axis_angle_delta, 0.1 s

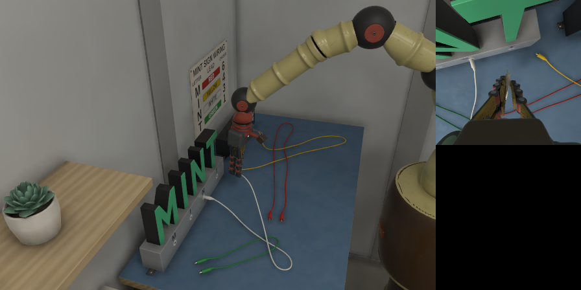R 705 -64 111, 10 -4 -99, -40 -92 -1, 10. Base. Camera 571 1056 909, 15 -84 -52, -99 -15 -4

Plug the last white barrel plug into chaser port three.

position: -1.4 -5.4 0.1; rotation: -0.16 0.30 0.94 1.6; gripper: 0.0
base: 0.0 0.0 0.0
